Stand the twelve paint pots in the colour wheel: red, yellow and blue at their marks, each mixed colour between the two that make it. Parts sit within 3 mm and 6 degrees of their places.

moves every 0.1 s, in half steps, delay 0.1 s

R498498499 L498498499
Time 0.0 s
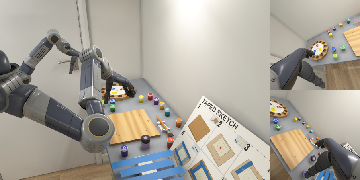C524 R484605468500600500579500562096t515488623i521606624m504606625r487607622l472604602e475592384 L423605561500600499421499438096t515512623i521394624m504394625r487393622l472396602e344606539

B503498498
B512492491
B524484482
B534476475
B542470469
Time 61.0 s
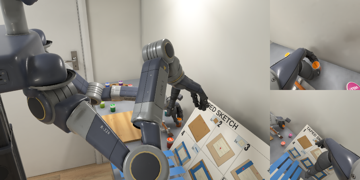C524 R544590412500600500590500543096t515488623i521606624m504606625r487607622l472604602e509584338 L558656501533594489455505411023t515474624i524436626m506435625r490460559l479459553e452615499

L496468501r500499499l500499498e505490511
L489452513
L475450531
L457458552t502485496r499499499
L443468569
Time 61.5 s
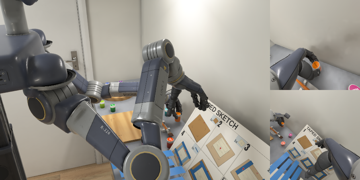C524 R544590412500600500590500543096t515488623i521606624m504606625r487607622l472604602e509584338 L555647505533594489455505411023t515474624i524436626m506435625r490458557l478458551e448615504

L435476579
L432482584e442520531
L432486584e441518529
L432490584e444518522
L432492584e446516515
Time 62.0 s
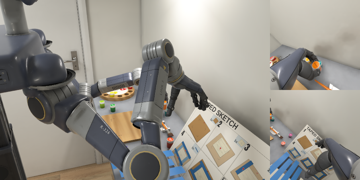C524 R544590413500600500590500543096t515488623i521606624m504606625r487607622l472604602e509584338 L539642525533594489455505411023t515474624i524436626m506435625r490458556l478458551e435620510

L432492584e449512512
L429494583e451510510
L429496583e455508509
L432500584e459506508
L432500584e463504509
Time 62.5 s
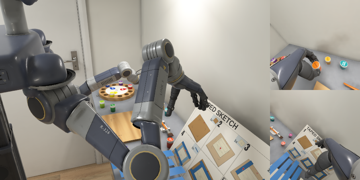C524 R544589413500600500590500543096t515488623i521606624m504606625r487607622l472604602e509584338 L521640547533594489455505411023t515474624i524436626m506435625r490458556l478458551e420624513

L432502584e465500510
L432504584e467498510
L432506584e470496511
L431508582e473494515
L433512582e475492516
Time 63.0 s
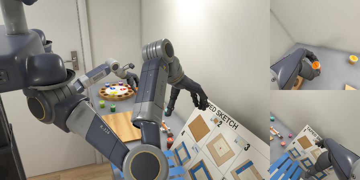C524 R544590413500600500590500543096t515488623i521606624m504606625r487607622l472604602e509584338 L501642573533594488455505411023t515474624i524436626m506435625r490458556l478458551e409624516

L434518578e479490515
L446522565e484492510
L463524544e489494507
L480520521
L491510506
